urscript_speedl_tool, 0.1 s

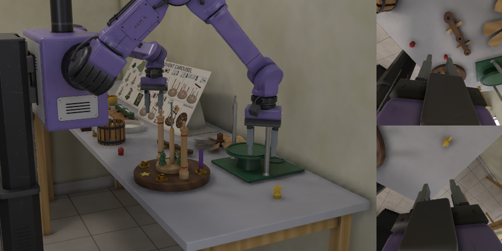R 203 419 1316, 0 100 0, 97 0 -23, 52. L -126 428 1833, -1 98 -18, 99 -1 -12, 36. Base. Camera 591, 0 26 97, 100 0 0

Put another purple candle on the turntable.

speedl(in_tool([0.000, 0.000, 0.000, 0.00, 0.00, 0.00]), a=5) # right
rq_move(115) # right
speedl(in_tool([0.180, -0.162, -0.025, -0.04, -0.04, -0.23]), a=5) # left
rq_move(156) # left
set_base([0.000, 0.000, 0.00])
